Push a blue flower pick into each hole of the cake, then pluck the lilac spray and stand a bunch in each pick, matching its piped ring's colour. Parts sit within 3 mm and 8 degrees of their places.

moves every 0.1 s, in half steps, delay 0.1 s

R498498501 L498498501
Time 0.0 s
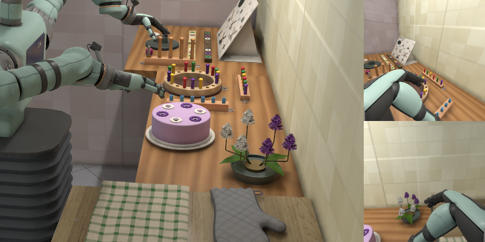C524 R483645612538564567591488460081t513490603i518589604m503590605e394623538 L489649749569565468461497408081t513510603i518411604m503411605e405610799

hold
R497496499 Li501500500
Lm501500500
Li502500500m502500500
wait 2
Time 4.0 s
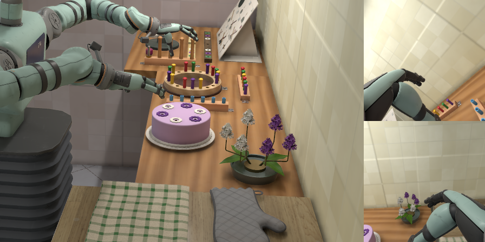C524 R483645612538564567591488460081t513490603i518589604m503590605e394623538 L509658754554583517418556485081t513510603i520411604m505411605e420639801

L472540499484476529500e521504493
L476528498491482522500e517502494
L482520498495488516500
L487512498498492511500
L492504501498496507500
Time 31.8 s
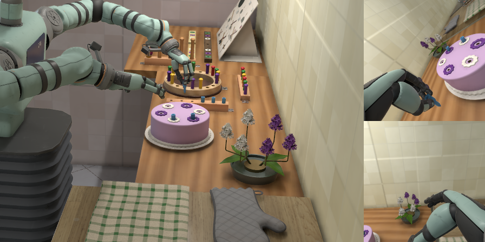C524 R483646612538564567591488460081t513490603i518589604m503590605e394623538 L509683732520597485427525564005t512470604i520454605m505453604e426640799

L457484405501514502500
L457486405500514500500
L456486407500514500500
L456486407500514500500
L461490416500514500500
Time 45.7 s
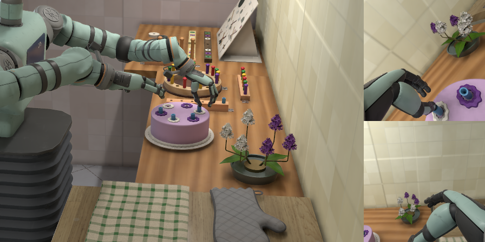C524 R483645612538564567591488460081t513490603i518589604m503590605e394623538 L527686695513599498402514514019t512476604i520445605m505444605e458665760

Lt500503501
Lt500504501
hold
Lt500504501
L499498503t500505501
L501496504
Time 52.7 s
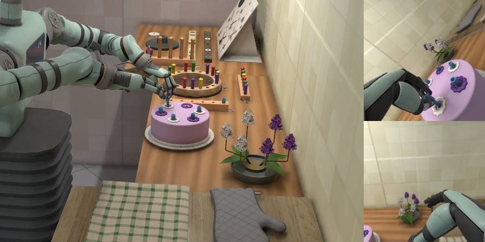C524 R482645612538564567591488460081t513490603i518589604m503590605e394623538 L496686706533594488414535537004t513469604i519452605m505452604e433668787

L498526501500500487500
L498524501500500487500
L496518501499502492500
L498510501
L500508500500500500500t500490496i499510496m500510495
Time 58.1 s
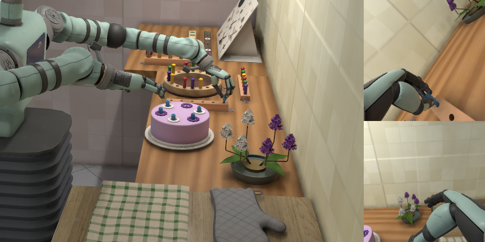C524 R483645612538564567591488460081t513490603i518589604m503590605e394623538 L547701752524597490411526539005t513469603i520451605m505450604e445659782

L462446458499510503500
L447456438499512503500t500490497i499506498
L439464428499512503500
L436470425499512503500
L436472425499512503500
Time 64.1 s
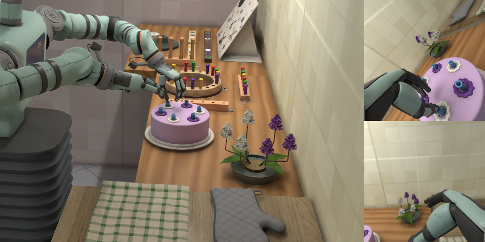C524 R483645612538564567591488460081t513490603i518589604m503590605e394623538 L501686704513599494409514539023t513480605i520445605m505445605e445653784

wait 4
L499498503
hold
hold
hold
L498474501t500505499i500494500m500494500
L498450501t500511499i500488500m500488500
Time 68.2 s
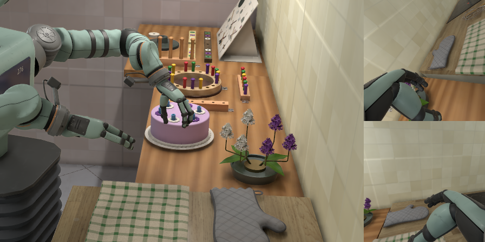C524 R469646542549564559582488445081t513490603i518589604m503590605e369624484 L503674629512599492418514555052t512493605i520429605m506429605e464646717

R499548498e503534501 L500550500e511540502
R500546500e499518504 L501548502e510540503
R497540503e501524502 L499540503e510536503
R493528504e502556495 L494526502499500498500e511530502
R492512503499500498500e505580490 L494510502e511520502
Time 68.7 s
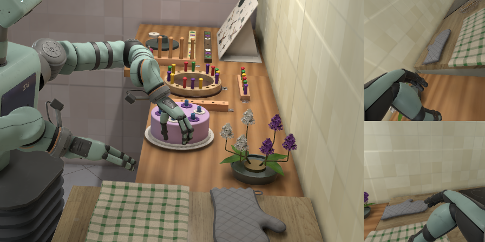C524 R470658541548564560583489445081t513490603i518589604m503590605e369631484 L504686628510599493417513555052t512493605i520429605m506429605e466655718

R494498500e506554492 L496498501
Re501516496
L496494501
hold
hold
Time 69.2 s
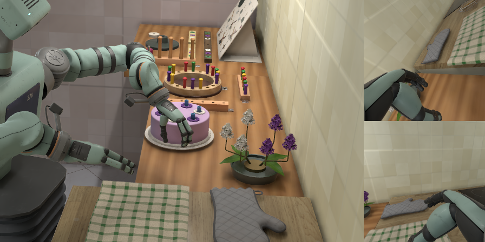C524 R469660541549564559583488445081t513490603i518589604m503590605e370642483 L504688628511599492417514555052t512493605i520429605m506429605e468657718

Rt504502501i500502499
Rt528520501i501511495m500507499
Rt548546491i502519490m500518495
Rt546568474i504528480m500527490
Rt516577461m500527487
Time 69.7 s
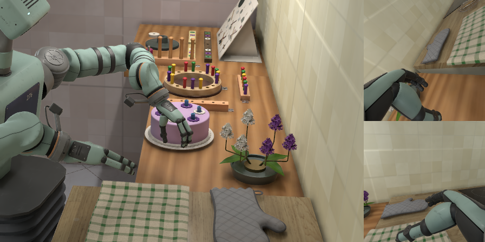C524 R469660541549564559583488445079t538506605i519597601m503597604e370642483 L504688628511599492417513555052t512493605i520429605m506429605e468657718

Rt491558466m500521486
Rt482533481
Rt486513494i501504495m500507493
Rt493505498
Rt495503499 L501496502
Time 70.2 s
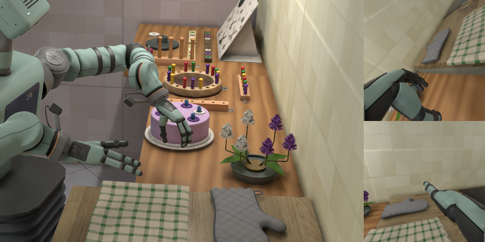C524 R469660542549564559583488445025t552584564i522616587m503627588e370642483 L503688628511599492417514555052t512493605i520429605m506429605e468657718

L507492502e502490495
Rt498501499 L520484504504498499500e506472494
Rt499501499i500503496 L536474507506494498500e509452489
L550460510505492496500e507440489
L564442520505488496500e502422487
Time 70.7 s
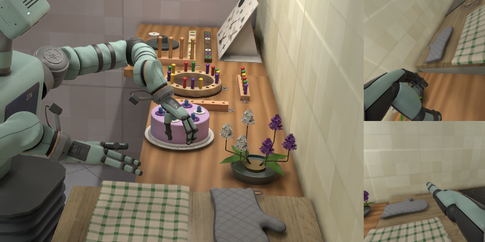C524 R469660542549564559583488445023t547587563i522617586m503629586e370642483 L508686629512599495416513553052t512493605i520429605m506429605e469651717

L572424532504484494500e495416491
L576408542501480491500e485416493
L573398551496476489500e477416495
L566388558492476488500e470422500
L554392560489478487500e468438505
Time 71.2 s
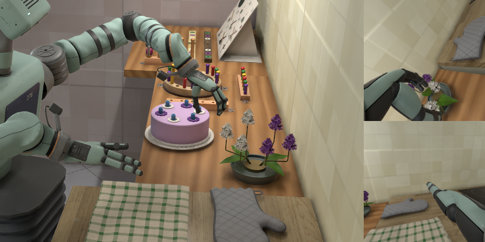C524 R469660541549564559583488445023t547587562i522617585m503629586e370642483 L528665638518598499410517539052t512493605i520429605m506429605e466629715

L540404556489480487500e472452503
L528424545490484491500e478466503
L514452529494490494500e486482503
L505476513e496492499
hold
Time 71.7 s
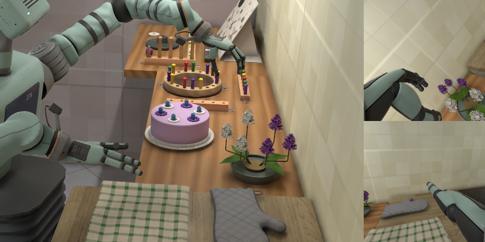C524 R469660542549564559583488445023t547587562i522617585m503629586e370642483 L539643651527596493407528522052t512493605i520429605m506429605e458617717

hold
R496498499
hold
hold
hold
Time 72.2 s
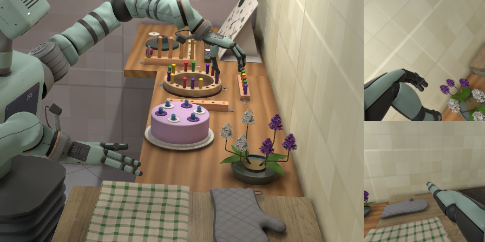C524 R469661541549564559583488445023t547587562i522617585m503629586e370642483 L539642651528596494407528522052t512493605i520429605m506429605e458616717

L497498499
hold
hold
R512504515495496498500e523480500 L498516501
R527510529490490497500e553500494 L503534501
R543516545484484495500e593556487 L523550500
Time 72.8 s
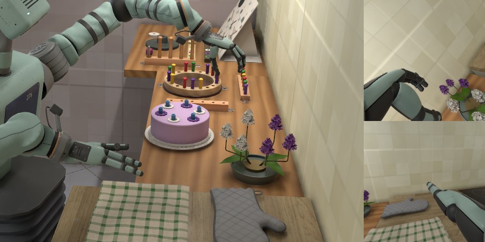C524 R470661543548564559583487446023t547587562i522617585m503629586e372640483 L539643651528596494407528522052t512493605i520429605m506429605e459617717

R555526562479480494500 L542560494
R563532573475476496500 L556560491
R565536577473474495500 L558554491
R560540581472472493500e610540536 L539548495e528516476
R557544580474472492500e598532545 L516542499
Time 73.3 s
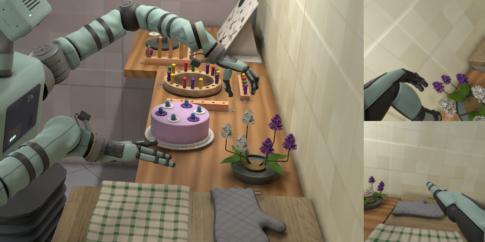C524 R486670559540574554591475467023t547587562i522617585m503629586e403658484 L551659649527596494407528522052t512493605i520429605m506429605e466623712

R556548578474474492500 L504522501
R557554574474474492500 L500508500
R556556572474474492500
R556556572474474492500
R556556570474474492500
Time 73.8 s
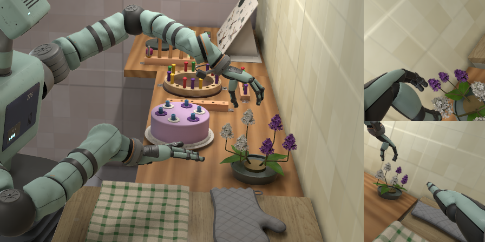C524 R500683578533583544594465496023t547587562i522617585m503629586e427665498 L554666649528596494407528522052t512493605i520429605m506429605e468625710

R558556569475474494500
R561556568475474494500
R564554565476476491500
R566550558476476491500
R564544550478478493500
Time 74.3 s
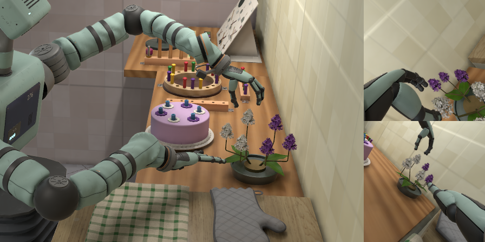C524 R518701599529592528587463532023t547587562i522617585m503629586e444667517 L554666649528596494407528522052t512493605i520429605m506429605e468625710

R553534539484482495500
R541524528488488496500
R522510514495494498500
R504502501
hold
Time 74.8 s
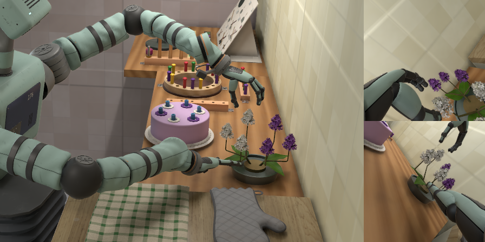C524 R531710609529594518579466550023t547587562i522617585m503629586e452665534 L554666649528596494407528522052t512493605i520429605m506429605e468625710

hold
hold
hold
R497494497
hold
R495494498
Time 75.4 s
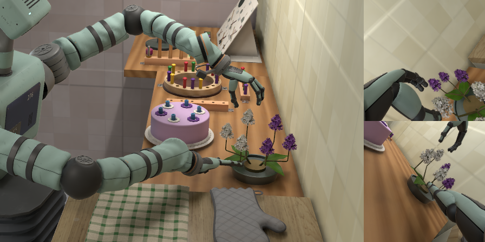C524 R532710609529594519580466550023t547587562i522617585m503629586e452665534 L554666649528596494407528522052t512493605i520429605m506429605e468625710

hold
hold
R511506507 L497508499t500501500i500498500m500498500
R525514517 L499518496t500502500
R534520524e514502559 L501528497
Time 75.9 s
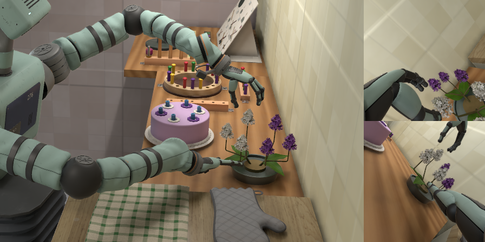C524 R532710609529594519580466550023t547587562i522617585m503629586e452665535 L554666649528596494407528522052t512493605i520429605m506429605e468625711

R536524524e514500565 L503532497
R524530515499502498500 L501530497
R508532506 L501526497
R497526499 L499518496499500498500
R495516498 L499512496
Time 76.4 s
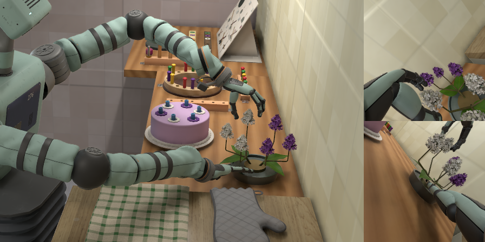C524 R541719614529594518580466550023t547587562i522617585m503629586e455668548 L556675649527596493407528522055t512495605i520427605m506427605e470629710

R495512498i501502498
R496508499498500501500i501501498
hold
Ri501500499m501499501
L497498499
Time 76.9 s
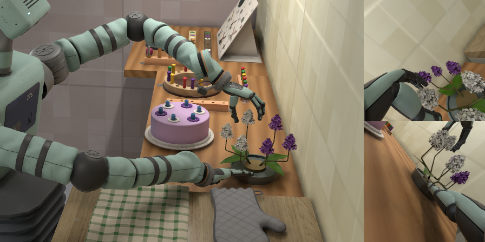C524 R541721614530593519579464550026t547587562i522622580m503630584e454670549 L556677648528596493407529522056t512495605i520427605m506427605e470630710

Ri501499500m500498502
Ri501499500 Lt500495500i500506500m500505500
Ri501499500m500498502 Lt500489500i500511500m500511500
Ri501499500m500498502 Lt500488500i500512500m500512500
Ri501498500 Lt500489500i500512500m500512500
Rm500498503 Lt500502500i500505500m500505500
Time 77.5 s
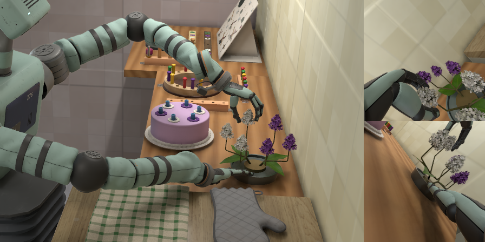C524 R541721614531593519579464550026t547587562i523622580m504629585e454670549 L556677648528596493407529522037t512487605i520438605m506437605e470630710

Ri501499499m500497503 Li500501500
Ri501500498m500497504 Lt501495499i499502499
Ri500500501 Lt501488498i499503499m500502499
Ri499501501 Lt501486498i499506499m500505499
Ri499501501m500496505 Lm500505498
Ri499499502m500495505 L497488499t501487498i499508498m500507498
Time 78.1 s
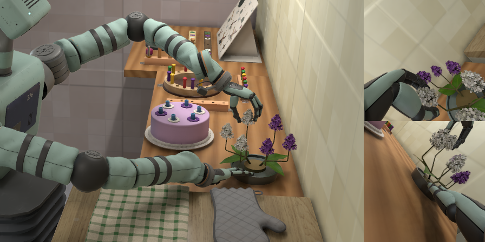C524 R541721614530594518579465550026t547587562i523621579m504630584e454670549 L556678649528596493407529522033t513486604i520440605m506440605e470630710

L497474499
Rm500495505 L491458505t500487498
R493500498i499498502m500496505 L480452515501502502500
L463458534501504502500
Rm500495506 L442476554499506503500
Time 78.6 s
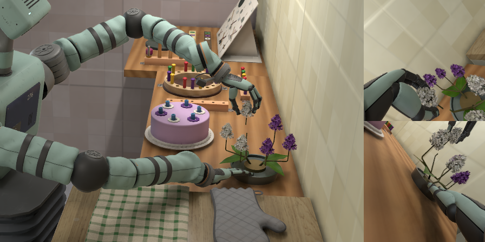C524 R541721614530594519579465550025t547587562i523621581m504629585e454670549 L554670650528596493407529523033t512486604i520441605m506441605e468627712

Ri500499502m500495505 L430492566499506504500
Ri500499502 L425500572501506504500
L425504570501506504500
Ri500499501m500496505 L425504570499506504500
Rm500496505 L425504570499506504500
